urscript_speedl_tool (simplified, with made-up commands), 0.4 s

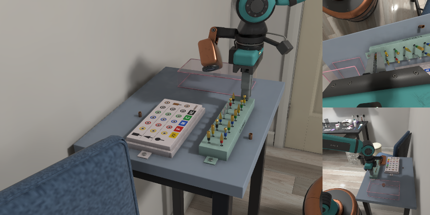R 194 398 809, 0 100 0, -43 0 -90, 5. Camera 442, -2 47 88, 100 5 0

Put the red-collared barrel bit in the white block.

speedl(in_tool([-0.001, 0.002, -0.077, 0.00, 0.00, 0.00]), a=5)
rq_move(242)
